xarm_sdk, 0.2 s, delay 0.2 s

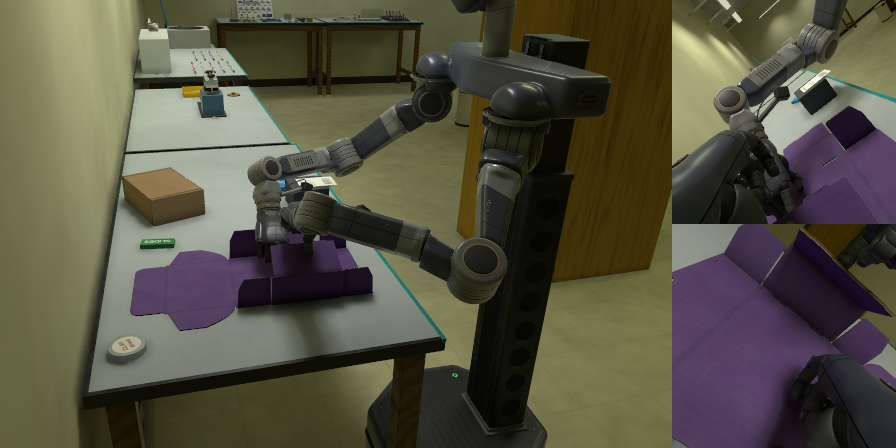R 518 -39 -1, 0 1 -100, -2 100 1, 29, tips 16 17 107, 16 77 108, 6 44 74, -10 40 66, -21 39 59. L 472 66 118, 0 -40 -92, -2 92 -40, 28, tips 16 -17 106, 16 -77 107, 6 -43 75, -10 -40 66, -21 -39 59. Base. Camera 677 1198 677, -22 -89 -41, -97 23 2
right.set_servo_cartesian([517.7, -38.8, -0.8, 179.5, 0.3, -178.8])
right.set_gripper_position(254)
right.move_thumb(16.3, 16.9, 106.5)
right.move_index(16.3, 77.5, 107.6)
right.move_middle(5.9, 43.7, 73.9)
right.move_ring(-9.9, 40.2, 65.7)
right.move_little(-21.2, 39.3, 59.2)
left.set_servo_cartesian([472.4, 66.4, 117.8, -156.3, -0.2, -179.0])
left.set_gripper_position(250)
left.move_thumb(15.7, -17.2, 106.5)
left.move_index(16.4, -77.3, 107.2)
left.move_middle(6.0, -43.4, 74.7)
left.move_ring(-9.8, -40.1, 66.4)
left.move_little(-21.0, -38.8, 59.3)
base.move(0.0, 0.0, 0.0)

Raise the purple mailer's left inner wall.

right.set_servo_cartesian([517.2, -39.9, -7.3, 180.0, 0.1, -178.9])
right.set_gripper_position(269)
right.move_thumb(17.1, 16.7, 106.8)
right.move_index(15.9, 78.5, 109.5)
right.move_middle(5.8, 43.7, 73.8)
right.move_ring(-10.0, 40.5, 66.4)
right.move_little(-21.0, 39.2, 59.2)
left.set_servo_cartesian([470.7, 152.3, 132.8, -165.3, -0.1, -178.8])
left.set_gripper_position(253)
left.move_thumb(16.1, -17.0, 106.2)
left.move_middle(6.0, -43.9, 74.2)
left.move_ring(-9.8, -40.2, 66.5)
left.move_little(-21.3, -38.7, 59.9)
base.move(0.0, -0.1, 0.0)
